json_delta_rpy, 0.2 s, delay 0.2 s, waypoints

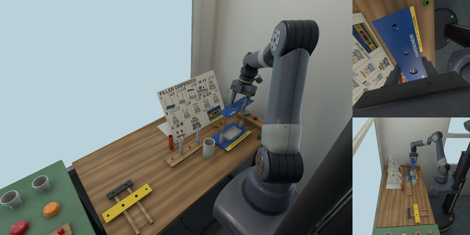R 387 -248 218, -1 25 -97, -100 -2 0, 58. Base. Camera -45 483 778, 62 -49 -62, -64 -77 -3

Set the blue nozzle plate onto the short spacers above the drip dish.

{"arm": {"position": {"x": 4.4, "y": -4.5, "z": -1.5}, "rotation": {"roll": -0.2, "pitch": -0.2, "yaw": -0.1}, "grip": 0.47}, "base": {"forward": -0.3, "left": -0.3, "turn_left": 0.0}}
